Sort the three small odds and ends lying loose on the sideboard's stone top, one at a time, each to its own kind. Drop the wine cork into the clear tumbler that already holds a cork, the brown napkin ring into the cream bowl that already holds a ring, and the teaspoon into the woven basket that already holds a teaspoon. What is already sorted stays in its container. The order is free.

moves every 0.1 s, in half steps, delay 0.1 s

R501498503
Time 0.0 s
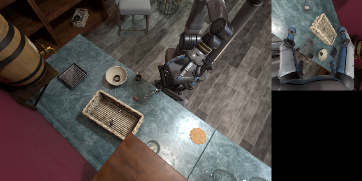C565 R554650334447575460423477560126t500427623i572500623m500572623r428500623e585609426

R501492503
R501480503e500482500
R499464502e500464500
R499448502e500452500
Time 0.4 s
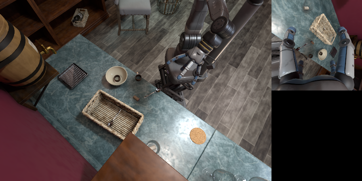C565 R554644334447575460423477560126t500427623i572500623m500572623r428500623e585606426

R501446503e500454500
R501454503e500456500
R501458503e500458500
R501458503e500458500
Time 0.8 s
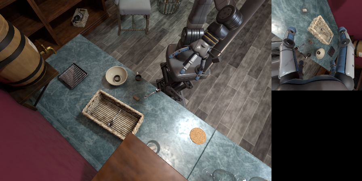C565 R554634334447575460423477560126t500427623i572500623m500572623r428500623e585596426

R501466503e500458500
R501482503e500468500
hold
hold
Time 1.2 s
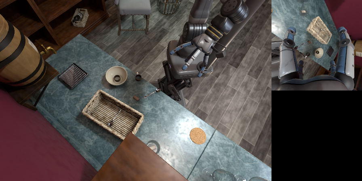C565 R555631334447575460423477560126t500427623i572500623m500572623r428500623e585589426

hold
hold
R494502501498502496500t500502500i498500500m500498500r502500500
R491510499495506492500t500503501i496500501m500496501r504500501
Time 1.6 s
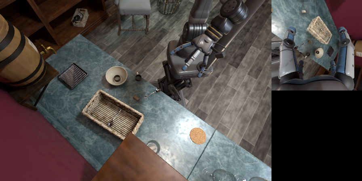C565 R554632334448575460424479561126t500429623i571500623m500571623r429500623e586590426

R485520498492510486500t500507502i490500503m500490503r510500503
R479530496489514479500t500504500i496500500m500496500r504500500
R477536495488516478500
R475536494486518477500t500506498i495500498m500495498r505500498
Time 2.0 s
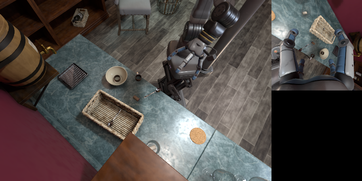C565 R550638333454579460428493569119t500433624i565500624m500565624r435500624e588590424

R477536495486518477500t500501500i499500500m500499500r501500500
R476536497485518479500t500505501i491500501m500491501r509500501
R476538497485518479500t500503499i497500499m500497499r503500499
R476538497485520479500t500509499i492500499m500492499r508500499
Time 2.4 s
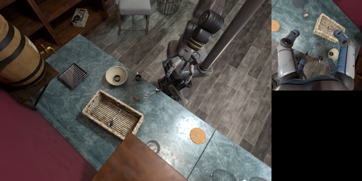C565 R545647331461581457439512578107t500438624i559500624m500559624r441500624e590589420

R478538498484520480500t500508499i497500499m500497499r503500499
R479538499486520482500t500502500i496500500m500496500r504500500
R479536499486522482500i496500500m500496500r504500500
R479538499485522483500t500508500i491500500m500491500r509500500
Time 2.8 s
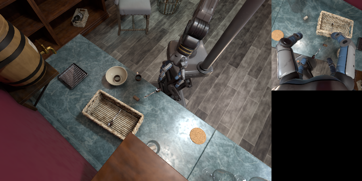C565 R540656330466582454455529584098t500444623i554500624m500554624r446500624e589588416

R478538501485522483500t500510500i496500500m500496500r504500500
R478540501485524483500t500511500i491500500m500491500r509500500
R478540501485524483500t500507500i496500500m500496500r504500500
R480540502486524484500t500505500i491500500m500491500r509500500
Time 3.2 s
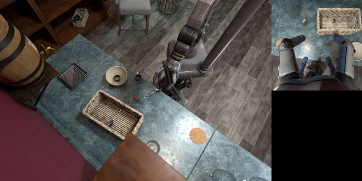C565 R535666330468580450478545586077t500456623i546500623m500546623r454500623e587588411

R481540504487526487500t500505500i495500500m500495500r505500500
R480544506487528487500t500504500i495500500m500495500r505500500
R481544507487528487500t500505500i495500500m500495500r505500500
R480546509488528490500t500505500i495500500m500495500r505500500
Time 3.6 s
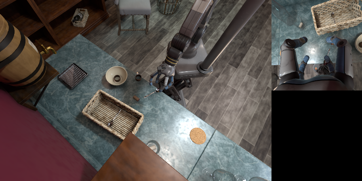C565 R530676331465579449501555584066t500461623i540500624m500540624r460500624e583588405

R484550511489528491500t500505500i495500500m500495500r505500500
R484552514491528492500t500505500i494500500m500494500r506500500
R486554519494530494500t500505500i494500500m500494500r506500500
R486558522496532495500t500505500i494500500m500494500r506500500
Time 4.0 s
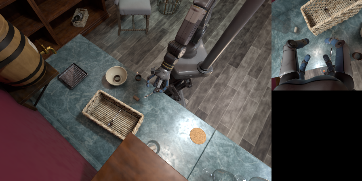C565 R527687333460578452519559579055t500466623i534500624m500534624r466500624e577589397

R492562524499532497500t500505500i494500500m500494500r506500500
R498566525502532501500t500503499i496500499m500496499r504500499
R501572529506530506500t500506498i490500497m500490497r510500497
R507576530510528511500t500502500i496500499m500496499r504500499
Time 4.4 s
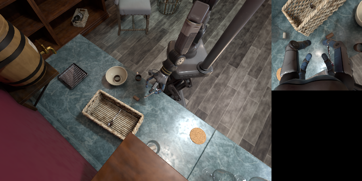C565 R526701338449578464537558573043t500472622i528500623m500528623r472500623e570594384

R514576530514524516500t500505499i493500498m500493498r507500498
R517572530517518518500t500499501i503500501m500503501r497500501
R518562528519510522500
R519552526518504521500
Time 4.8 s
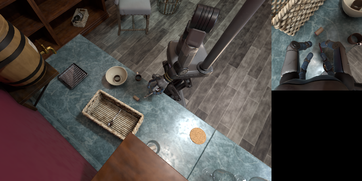C565 R529717345435573481539554575039t500474623i526500622m500526622r474500622e569607364

R514536518514502516500i502500501
R508518510508500510500t500499500
R506506506
hold
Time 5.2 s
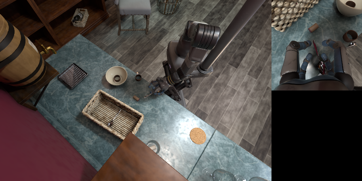C565 R531722347429569486535552578042t500472623i528500623m500528623r472500623e571614356

hold
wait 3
R501496503
hold
hold
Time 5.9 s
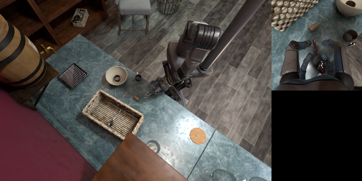C565 R531722348429569486535552578042t500472623i528500623m500528623r472500623e571614356

hold
hold
R501500503
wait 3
Rt500504500i495500500m500496500r504500500
hold
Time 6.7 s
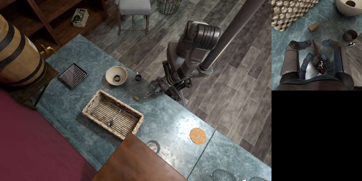C565 R531722348429569486535552578041t500473623i527500623m500527623r473500623e571614356

Rt500504500i495500500
Rt500504500i495500500m500496500r504500500
Rt500504500i495500500m500496500r504500500
Rt500504500i495500500m500496500r504500500
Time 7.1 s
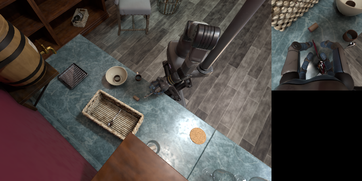C565 R531722348429569486535552578030t500479623i521500623m500522623r478500623e571614356

Rt500504500i494500500m500496500r504500500
Rt500504500i494500500m500496500r504500500
Rt500504500i494500499m500496500r504500500
Rt500504500i494500499m500496500r504500500
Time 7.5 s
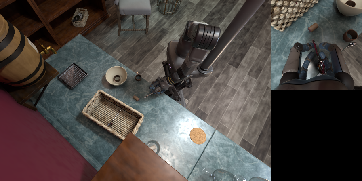C565 R531722348429569486535552578022t500483623i515500623m500518623r482500623e571614356

Rt500504500i495500500m500496500r504500500
Rt500504500i495500500m500496500r504500500
Rt500504500i495500500m500495500r505500500
Rt500504500i495500500m500495500r505500500
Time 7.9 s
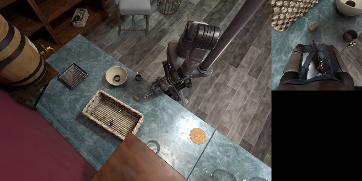C565 R531722348429569486535552578013t500488623i509500623m500514623r486500623e571614356

Rt500505500i495500500m500495500r505500500
R502496501t500505500i495500500m500495500r505500500
R503486502t500505500m500495500r505500500
R502472504t500505500i496500499m500494500r505500500
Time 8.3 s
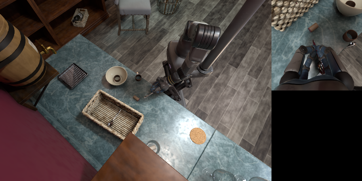C565 R531721348429569486535552578005t500492624i506500624m500510624r491500624e572613357

R501452503t500506499m500494499r506500499
R501440503t500505497i493500496m500494497r505500497
R501446503t500507496i491500495m500491495r508500496
R501462503
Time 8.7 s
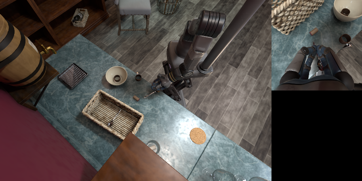C565 R531711348429569486535552578002t500493624i506500624m500508624r493500624e574603366

R501482503i491500496m500492496
hold
Rt500506497i492500496
hold
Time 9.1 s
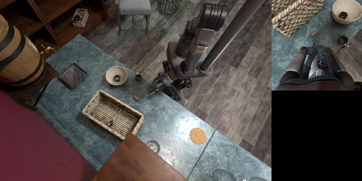C565 R531709348429569486535552578002t500493624i506500625m500508624r493500624e575601368

R499498502m500493496
R493504496498498496500t500503498i496500497m500496497r504500498
R488514490499494490500t500499498i502500498m500500498r499500498
R480526483502488482500t500482500i517500499m500515499r485500499
R475536480503484476500t500492500i508500500m500505500r494500500
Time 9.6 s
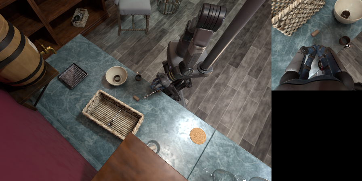C565 R529711346433572484535550579005t500491624i507500624m500509623r492500623e570602368

R485542490505482473500t500487499i516500500m500514500r486500500
R500542507510478473500t500497499i506500500m500505500r494500500
R511540516513478475500t500490499i512500500m500512500r488500500
R514538518512480477500t500493500
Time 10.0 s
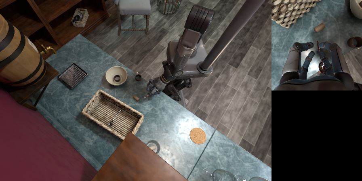C565 R527721344451585481532538587029t500478623i521500623m500520623r480500623e562605369

R510528514509484482500t500495500i506500500
R507518511507490488500m500503500
R505506508503494495500
hold
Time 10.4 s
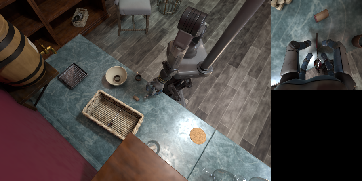C565 R530727347464592482527529592042t500472623i528500624m500528623r473500623e558607369

R502498504
hold
hold
R502506501
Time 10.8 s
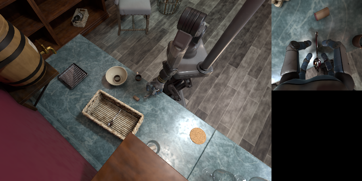C565 R530727347464592482526529592042t500472623i528500623m500528623r472500623e558607369

R500516500
R499526502
R499532502
R499528502
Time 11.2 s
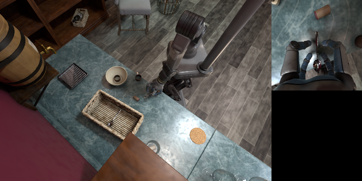C565 R530732347464592482527529592042t500472623i528500623m500528623r472500623e555612365

R499520502
R501508503
hold
Rm500502501r498500501
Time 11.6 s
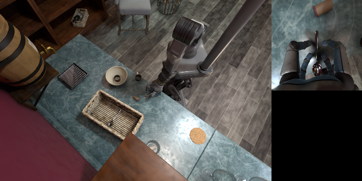C565 R530735347464592482527529592041t500472623i528500623m500526622r474500622e554614364

Rm500503501
Rt500505500i494500500m500497501r503500501
hold
R503504502t500505500i494500500m500497501r504500501
Rt500505500i494500499m500496500r504500500
R502502504t500505500i494500499m500496500r504500500
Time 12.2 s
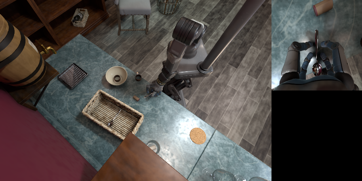C565 R530735347464592482527529592031t500477623i522500624m500522622r478500623e554614363

R502502504t500505500i494500500m500497501r504500501
R503500502t500505500i495500500m500497501r503500501
R505500503t500505500i495500500m500497501r503500501
Rt500505500i495500500m500496501r504500501
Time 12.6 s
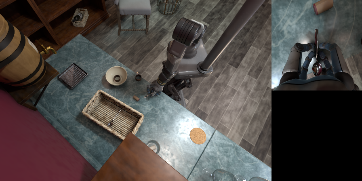C565 R530736347464592482527529592021t500483623i516500623m500517623r483500623e554615363

R504500505t500505500i495500500m500496500r504500500
R504500505t500505500i495500500m500496500r504500500
R505500503t500505500i494500500m500495500r505500500
R505498503t500505500i494500500r504500500
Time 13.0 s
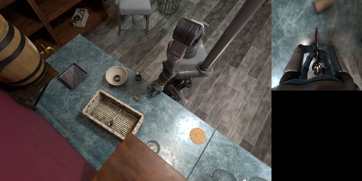C565 R531736348464592482527529592010t500490623i511500623m500513623r488500623e555615363

R505498503t500505500i494500500m500501500r499500500
R505500503t500502498i495500497m500497498r504500498
R505500503t500505496i490500493m500491495r509500495
R505498503t500508494i486500490m500486492r515500492
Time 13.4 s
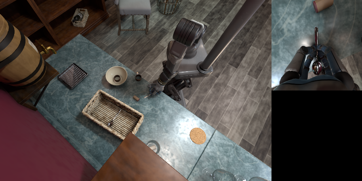C565 R532736348464591482527529592007t500492623i509500624m500512623r488500623e555615363

R504486505t500506496i488500492m500489494r512500493
R502472504r513500493
R501450503t500506497i489500494
R502436501t500504498i491500495m500492496r510500495
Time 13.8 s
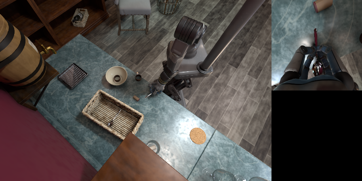C565 R532730348464591482526529592003t500494621i506500622m500510622r490500623e558609366

R502442501i492500496m500493497r509500495
R502460504
R501480503
hold
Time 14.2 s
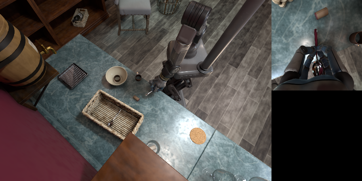C565 R532721348464591482526529592003t500494622i507500622m500510622r489500623e562602373

hold
hold
R502486501498498503500
R500472500496498507500
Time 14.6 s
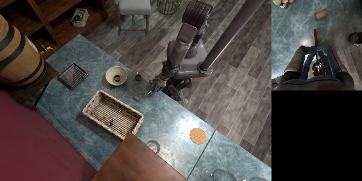C565 R532720348463591481526529592003t500494622i507500622m500510623r489500623e563602374

R492452495494498513500m499493496
R480436483493500522500m499493496
R465432466490502527500m499493496
R449434449490504527500m499493496
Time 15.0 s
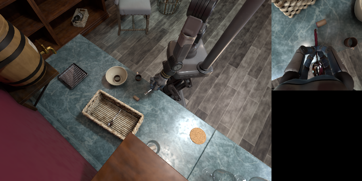C565 R527708344451584477521538590003t500494622i507500622m500510622r489500623e568596379

R437444439493508526500m499493496
R431454433494510525500m499493496
R430462430495512523500m499492496r510500495
R430466430494512520500t500505497i490500494m499491495r511500494
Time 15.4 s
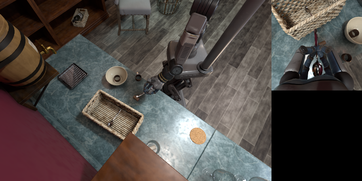C565 R514699331436574477519544588003t500494622i507500622m500510622r489500623e567599375

R431468429494514517500t500506497i489500493m499490495r512500493
R430470428495516516500i488500493m499489495r513500493
R430474428493518515500m499489495
R430478430493518512500m499489494
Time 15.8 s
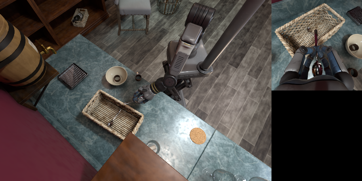C565 R496693313425564484524550583003t500494622i506500622m500510622r490500622e562607366

R434486435493518507500m499489494
R439494443492516505500m499490494
R445504449492516502500m499491495
R451514458494514499500m499491495
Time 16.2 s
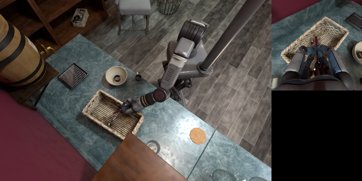C565 R482692300421561491534555577001t500494622i507500622m500508622r492500622e556621357

R456528468495512497500m499491495
R462536478496512495500m499491495
R474532489497508493500m499491495
R489522495498504496500t500505497i490500494m499493496r508499495
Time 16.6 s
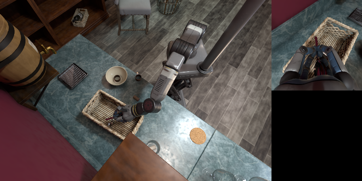C565 R474700295423564497543554572001t500494622i507500622m500508622r492500622e551636352

R497510501498502499500t500503498i492500495m499495497r506499497
R501500503m499495497
Rm499495497
Rm499495497
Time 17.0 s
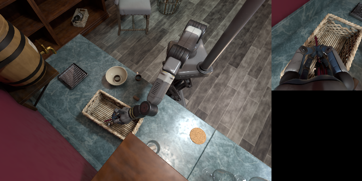C565 R474702295424565497544555572001t500494622i507500622m500509622r492500622e550638351

Rm499494497
Rm499494497
Rm499494497
Rm499494497
Rm499494497
Rm499494497
Rm499494497
R502496504m499494497
R502500504m499494497
R502508504m499494497
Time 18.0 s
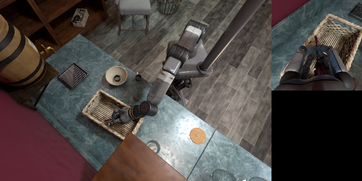C565 R474702295424565497544555572001t500494622i507500622m500509622r492500622e550638351

R502522504m499494497
R502536504m499494497
R502546504501500498500m499494497
R502550504m499494497
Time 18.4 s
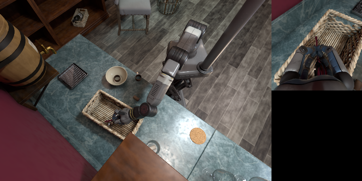C565 R474710295424565498544554572001t500494622i507500622m500509622r492500622e550643350

R504548505m499494497
R504546505499500502500m499494497
R502540504m499494497
R502528504m499494497
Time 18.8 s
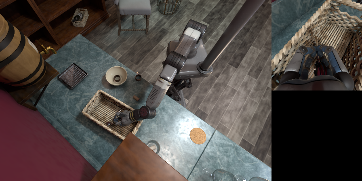C565 R474720296424565498544554572001t500494622i507500622m500509622r492500622e549651349

R501514506t500502499i496500498m500497499r503500499
R500500504t500501500i499500500m500499500r501500500
R498492503t500498500i502500500m500502500r498500500
R496490502t500496500i504500500m500504500r496500500
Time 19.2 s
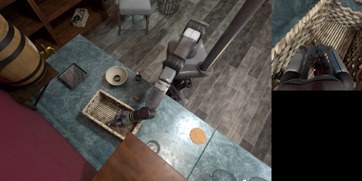C565 R473722296424565497544554572004t500492622i509500623m500510622r490500622e549652350

R499492502t500489500i511500500m500511500r489500500
Rt500487501i513500500m500515500r486500500
Rt500489501m500514500
Rm500506501r495500501
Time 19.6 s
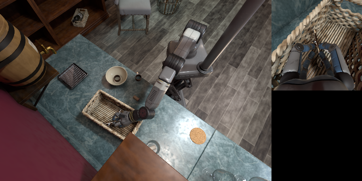C565 R473721296424565497544554572028t500481623i520500623m500522622r479500622e549652350

Rm500500501
hold
R501496503
R502490504
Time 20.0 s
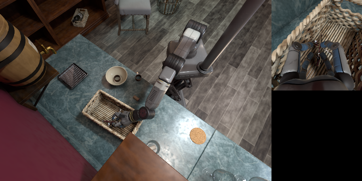C565 R473721296424565497544554572031t500478623i522500623m500523623r478500623e549653350

R507480504499502502500
R516462505498504503500t500499500r499500500
R524444510497504505500
R529428521495506508500t500498500i502500500m500502500r498500500
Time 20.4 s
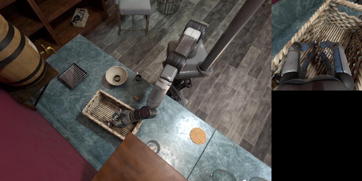C565 R475714296422563498544556570031t500478623i522500623m500522623r477500623e551644350

R538418533494510510500
R543426548494510510500t500496500i505500500m500505500r496500500
R544444565496510510500t500496500i504500500
R542468580500510507500t500493500i507500500m500507500r493500500
